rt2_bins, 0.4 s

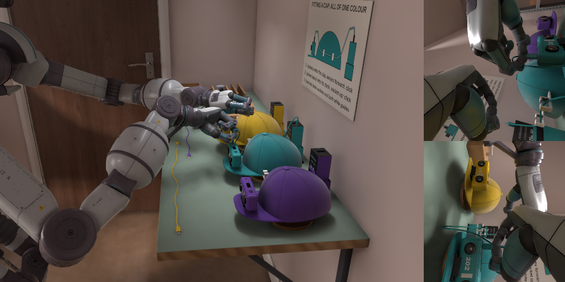R 850 5 133, 81 -32 -49, 48 85 23, 0, tips 24 50 133, 29 66 135, 9 56 79. L 924 100 183, 93 -22 -30, 0 82 -58, 0, tips 23 -50 133, 28 -66 135, 9 -55 86. Base. Camera 669 -1065 573, 9 92 -39, 100 -9 0

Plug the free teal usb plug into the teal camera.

0 126 129 138 131 127 128 255 127 118 130 127 139 130 128 128 133 128 128 128 128 128 128 255 128 128 128 128 128 128 128 128 128 128 128 128
